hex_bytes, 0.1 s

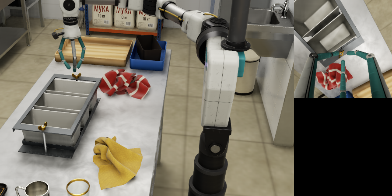R -296 768 1526, 0 100 0, -28 0 96, 30, tips 0 -21 199, 19 11 199, -18 11 200. Base. Camera 926, 2 51 86, 100 -3 0

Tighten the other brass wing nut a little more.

7FD80586F8027FE845DE8800800800800800800800800800800800800
